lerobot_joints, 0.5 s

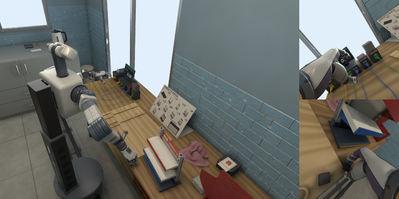R joints 70 115 -134 129 3 -57 133, 164 -544 23, 0 0 -100, 33 -95 0, 26, tips 15 24 125, 24 65 126, 6 65 126, -10 41 66, -22 39 59. L joints 8 42 -9 112 54 -34 -4, 588 240 191, 53 -31 -79, -73 32 -61, 70, tips 15 -5 125, 24 -89 126, 7 -89 125, -10 -40 66, -22 -39 60. Torso joints 743. Base. Camera -458 -1179 1176, 64 52 -57, 67 -74 6
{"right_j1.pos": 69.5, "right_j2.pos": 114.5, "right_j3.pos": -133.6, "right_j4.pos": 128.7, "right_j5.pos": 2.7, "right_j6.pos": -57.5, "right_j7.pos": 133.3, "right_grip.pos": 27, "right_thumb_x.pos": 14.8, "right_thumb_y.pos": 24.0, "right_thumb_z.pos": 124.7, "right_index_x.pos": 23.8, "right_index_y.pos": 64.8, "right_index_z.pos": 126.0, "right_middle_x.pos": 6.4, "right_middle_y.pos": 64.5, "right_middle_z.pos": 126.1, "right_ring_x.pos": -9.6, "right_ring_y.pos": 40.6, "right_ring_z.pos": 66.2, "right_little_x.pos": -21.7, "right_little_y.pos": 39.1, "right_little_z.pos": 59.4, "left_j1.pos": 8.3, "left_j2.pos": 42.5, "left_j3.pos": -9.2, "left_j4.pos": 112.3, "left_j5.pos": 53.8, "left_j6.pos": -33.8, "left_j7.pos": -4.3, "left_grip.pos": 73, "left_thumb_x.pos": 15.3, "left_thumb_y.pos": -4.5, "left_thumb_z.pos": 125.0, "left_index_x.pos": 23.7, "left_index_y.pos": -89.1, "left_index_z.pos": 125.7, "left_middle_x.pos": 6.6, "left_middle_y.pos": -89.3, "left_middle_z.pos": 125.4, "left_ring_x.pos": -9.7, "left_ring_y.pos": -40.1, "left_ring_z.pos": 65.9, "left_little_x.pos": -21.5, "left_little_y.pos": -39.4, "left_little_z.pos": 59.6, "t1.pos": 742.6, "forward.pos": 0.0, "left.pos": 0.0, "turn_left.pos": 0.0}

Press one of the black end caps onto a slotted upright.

{"right_j1.pos": 69.6, "right_j2.pos": 114.3, "right_j3.pos": -134.0, "right_j4.pos": 128.5, "right_j5.pos": 2.4, "right_j6.pos": -57.6, "right_j7.pos": 133.6, "right_grip.pos": 8, "right_thumb_x.pos": 15.8, "right_thumb_y.pos": 34.5, "right_thumb_z.pos": 122.6, "right_index_x.pos": 22.8, "right_index_y.pos": 58.8, "right_index_z.pos": 123.9, "right_middle_x.pos": 6.5, "right_middle_y.pos": 59.5, "right_middle_z.pos": 123.5, "right_ring_x.pos": -9.6, "right_ring_y.pos": 40.6, "right_ring_z.pos": 65.8, "right_little_x.pos": -20.7, "right_little_y.pos": 39.1, "right_little_z.pos": 58.4, "left_j1.pos": 8.3, "left_j2.pos": 42.4, "left_j3.pos": -9.2, "left_j4.pos": 112.3, "left_j5.pos": 53.7, "left_j6.pos": -33.9, "left_j7.pos": -4.2, "left_grip.pos": 72, "left_thumb_x.pos": 15.2, "left_thumb_y.pos": -4.1, "left_thumb_z.pos": 124.5, "left_index_x.pos": 23.6, "left_index_y.pos": -88.9, "left_index_z.pos": 125.6, "left_middle_x.pos": 6.6, "left_middle_y.pos": -89.0, "left_middle_z.pos": 125.4, "left_ring_x.pos": -9.7, "left_ring_y.pos": -40.1, "left_ring_z.pos": 66.2, "left_little_x.pos": -21.3, "left_little_y.pos": -38.9, "left_little_z.pos": 59.6, "t1.pos": 742.4, "forward.pos": 0.0, "left.pos": 0.0, "turn_left.pos": 0.0}
